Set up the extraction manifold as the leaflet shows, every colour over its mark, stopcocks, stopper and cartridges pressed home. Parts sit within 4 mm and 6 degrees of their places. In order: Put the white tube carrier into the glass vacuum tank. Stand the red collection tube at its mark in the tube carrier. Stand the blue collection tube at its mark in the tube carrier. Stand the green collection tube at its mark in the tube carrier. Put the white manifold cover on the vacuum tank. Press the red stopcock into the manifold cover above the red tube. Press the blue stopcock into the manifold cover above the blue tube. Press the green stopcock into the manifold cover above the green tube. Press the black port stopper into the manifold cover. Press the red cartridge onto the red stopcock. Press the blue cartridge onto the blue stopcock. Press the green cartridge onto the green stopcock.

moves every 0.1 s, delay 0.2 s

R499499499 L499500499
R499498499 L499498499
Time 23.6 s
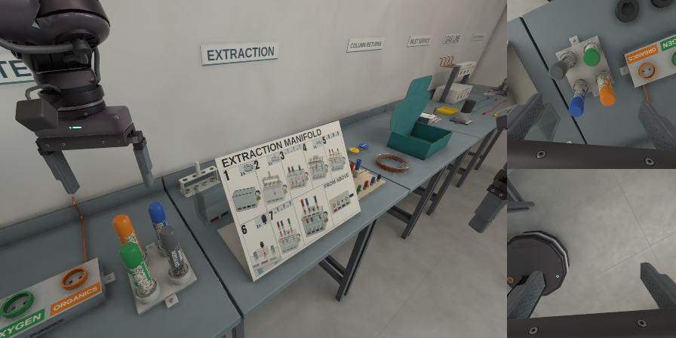C532 R609572319500600500599500514110e600499243 L440558328500600500401500486110e419492254 E492532

R499494499e500495502 L499495498e501496502
R499489498e500490502 L499490498e500490502
R499485498e500485502 L499485498e500486502
R499481498e500482502 L499482499e501483502
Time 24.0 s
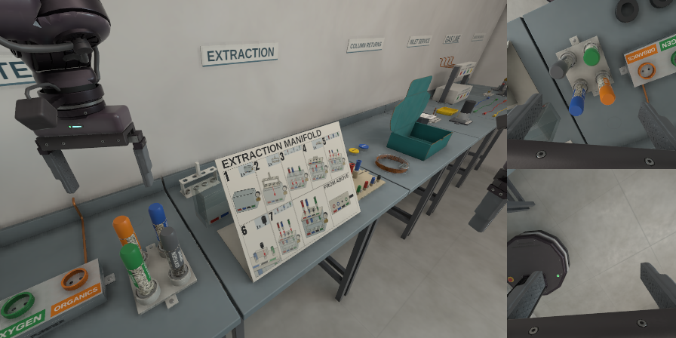C532 R609572319500600500599500514110e600499243 L440557328500600500401500486110e419492254 E492532

R499477499e499479503 L499478499e503480502
R500474499e497478503 L499474499e505478502
R500475499e498478503 L499475499e504479502
R499477498e499479502 L499478498e503479502
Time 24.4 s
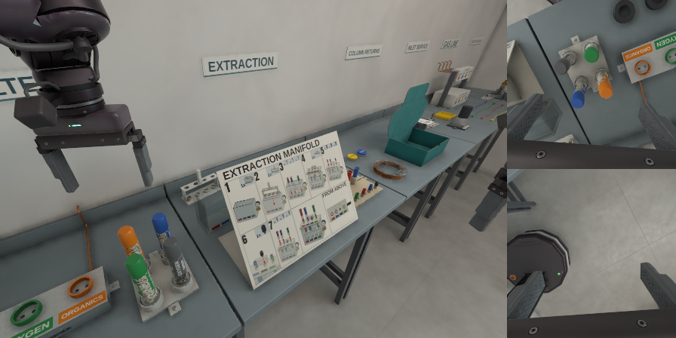C532 R609571319500600500599500514110e599498243 L440556328500600500401500486110e420492254 E492532

R498479498e499479502 L499479498e502480502
R499479499e499480503 L499479498e501480502
R499480499e501480503 L499481498e500481502
R499480499e500480502 L499481499e500480502
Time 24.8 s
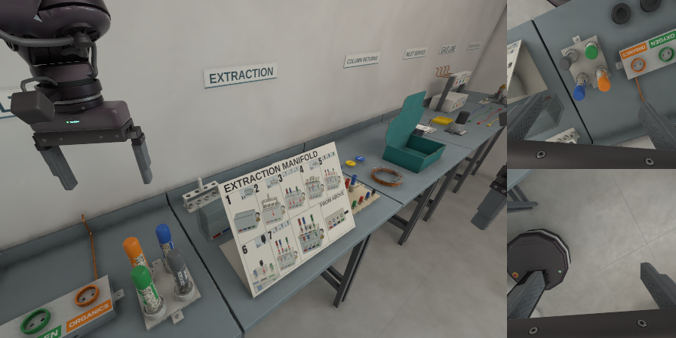C532 R609570319500600500599500514110e599498243 L440556328500600500401500486110e420492254 E492532

R499478498e500479502 L499479499e502480502
R499479498e500480502 L499479498e501480502
R499479499e500480503 L499480498e501481502
R499480499e500480503 L499481498e501481503
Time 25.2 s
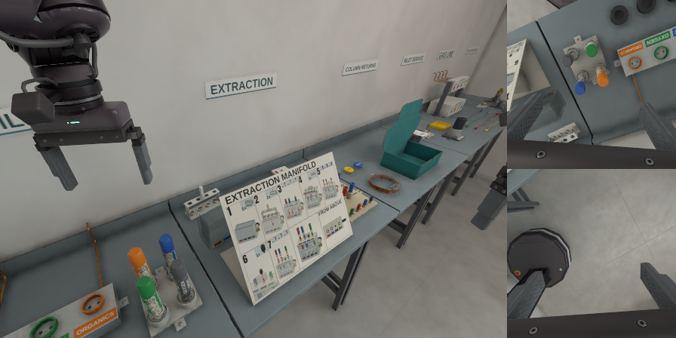C532 R609571319500600500599500514110e599498243 L440556328500600500401500486110e420492253 E492532

R499479499e500480503 L499480499e501481503
R499478498e500480502 L499479499e502480502
R499478498e499479502 L499479498e502480502
R499479498e499480502 L499479498e501481502
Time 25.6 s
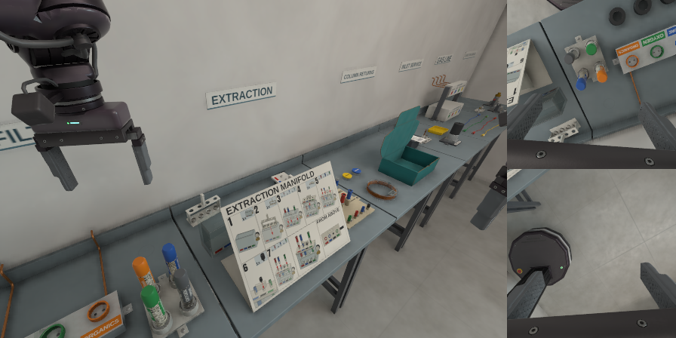C532 R609571319500600500599500514110e599498243 L440556328500600500401500486110e420492253 E492532

R499480498e500480503 L499480498e501481502
R499479499e500480503 L499480498e501480502
R499479499e500480503 L499480499e501480503
R499479499e500480503 L499480499e501480503
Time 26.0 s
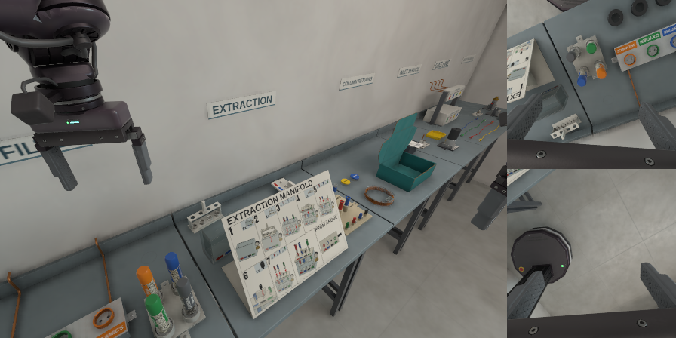C532 R609571319500600500599500514110e599498243 L440556328500600500401500486110e420492253 E492532

R499479498e500480502 L499480498e501480502
R499480498e500480502 L499480498e500481502
R499483498e501481503 L499483498e498482503
R499487498e503484503 L499487498e497484503
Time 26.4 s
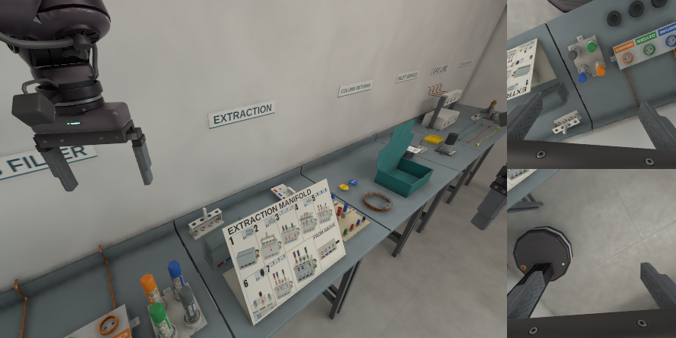C532 R609571319500600500599500514110e599498243 L440556328500600500401500486110e420492253 E492532

R499491499e502490503 L499492499e499491503
hold
hold
hold
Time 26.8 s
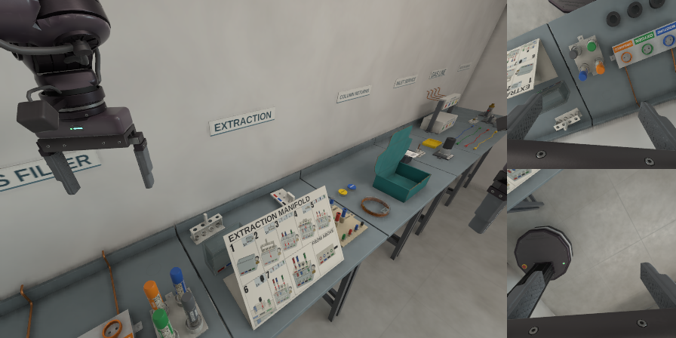C532 R609573319500600500599500514110e600499243 L440558328500600500401500487110e418493254 E492532

hold
hold
B501498500
B505494501
B511487502
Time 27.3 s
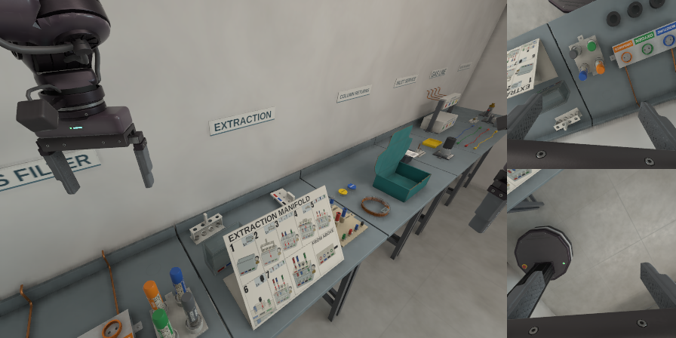C532 R609572319500600500599500514110e601499243 L440558328500600500401500486110e419492254 E492532

L501500501 B517480503
B523473503
B528467504
R503501500 B531462505
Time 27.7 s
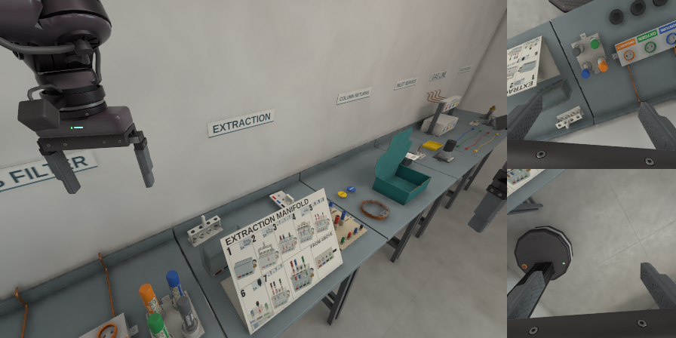C532 R610572320500600500599500514110e603499247 L440558329500600500401500486110e422493258 E492532

B535458506
B538454506
B540451506
B542450506
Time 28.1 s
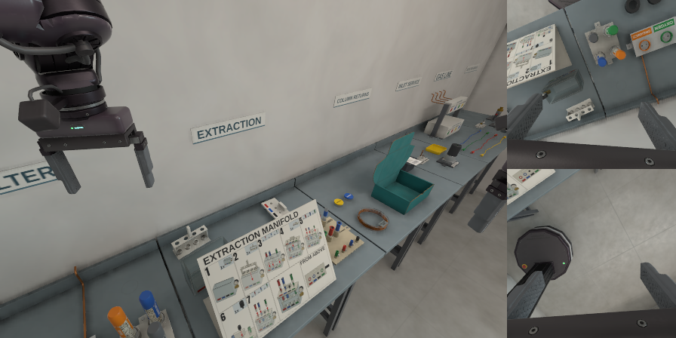C532 R609572319500600500599500514110e603499246 L440558328500600500401500487110e421492257 E492532

B543449507
B543448507
B543449507
B541451506
